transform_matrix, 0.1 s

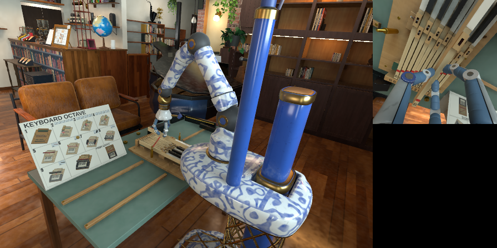R 475 -47 127, 0 1 -100, -2 100 1, 23, tips 0 -8 146, 21 14 146, -21 13 146. Base. Camera -282 758 650, 55 -74 -38, -78 -62 8
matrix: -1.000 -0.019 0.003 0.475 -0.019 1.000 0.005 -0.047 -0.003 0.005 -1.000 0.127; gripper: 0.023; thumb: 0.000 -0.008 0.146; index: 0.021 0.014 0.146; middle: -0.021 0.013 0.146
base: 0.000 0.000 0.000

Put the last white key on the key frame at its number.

matrix: -1.000 -0.018 0.004 0.480 -0.018 1.000 0.000 -0.101 -0.004 0.000 -1.000 0.121; gripper: 0.008; thumb: 0.000 0.004 0.139; index: 0.018 0.005 0.144; middle: -0.018 0.004 0.143
